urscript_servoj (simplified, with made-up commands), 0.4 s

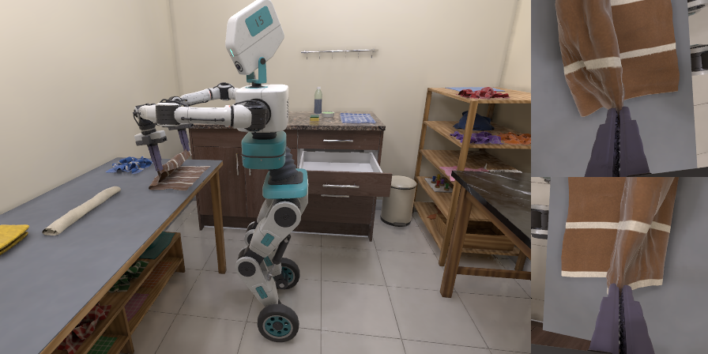R joints 98 37 -102 81 -77 89 -44, 505 -220 887, -13 1 -99, 99 -6 -13, 3. L joints 95 18 -99 69 102 -91 -43, 522 104 888, -14 1 -99, -99 5 14, 3. Torso joints 321. Base. Camera -133 1427 1351, 11 -93 -35, -99 -11 -2
right: servoj([1.7025, 0.6420, -1.7840, 1.4095, -1.3465, 1.5502, -0.7717])
right: rq_move(249)
left: servoj([1.6556, 0.3150, -1.7220, 1.2023, 1.7883, -1.5796, -0.7544])
left: rq_move(250)
set_torso([0.321])
set_base([0.000, 0.000, 0.0000])

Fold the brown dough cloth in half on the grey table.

right: servoj([1.6310, 0.6936, -1.8090, 1.5030, -1.3466, 1.5193, -0.7356])
right: rq_move(244)
left: servoj([1.5816, 0.3417, -1.7412, 1.2961, 1.7963, -1.5516, -0.6930])
left: rq_move(255)
set_base([0.000, 0.000, 0.0003])
